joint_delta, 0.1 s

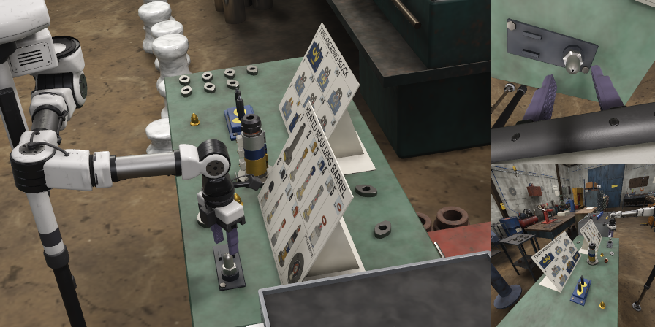R joints 114 91 -95 101 -90 85 -28, 474 -453 103, 1 1 -100, 27 -96 0, 46. Torso joints 673. Base. Camera 128 -1751 1166, 25 80 -54, 93 -36 -10

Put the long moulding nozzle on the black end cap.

R500497497499497497500500
